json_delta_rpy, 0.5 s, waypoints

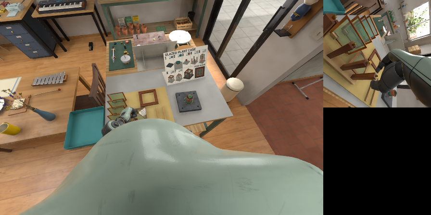R 439 94 167, 0 -47 -88, 100 -2 1, 18, tips 20 30 148, 20 82 150, 8 52 90, -13 48 80. Camera 92 -15 934, 45 -11 -89, -23 -97 0

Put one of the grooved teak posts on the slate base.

{"arm": {"position": {"x": 0.0, "y": -0.2, "z": -18.4}, "rotation": {"roll": 0.1, "pitch": -0.1, "yaw": 0.1}, "thumb": {"thumb_x": 0.1, "thumb_y": -0.3, "thumb_z": 0.1}, "index": {"index_x": -0.1, "index_y": 0.2, "index_z": 0.0}, "middle": {"middle_x": -0.2, "middle_y": 0.0, "middle_z": -0.2}, "ring": {"ring_x": 0.0, "ring_y": 0.0, "ring_z": 0.1}}}
